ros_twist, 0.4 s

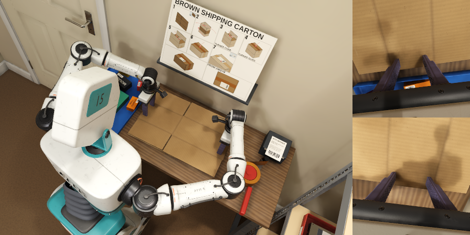R 556 -298 34, 0 0 -100, 98 19 0, 80. L 475 116 34, -1 0 -100, -98 -19 1, 60. Base. Camera -166 -428 1293, 46 27 -84, 62 -78 9

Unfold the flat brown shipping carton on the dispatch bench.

right_twist: {linear: {x: -0.034, y: -0.018, z: -0.038}, angular: {x: 0.00, y: 0.00, z: 0.00}}
right_gripper: {position: 0.080}
left_twist: {linear: {x: -0.035, y: -0.016, z: -0.038}, angular: {x: 0.00, y: 0.00, z: 0.00}}
left_gripper: {position: 0.060}
cmd_vel: {linear: {x: 0.000, y: 0.000}, angular: {z: 0.000}}
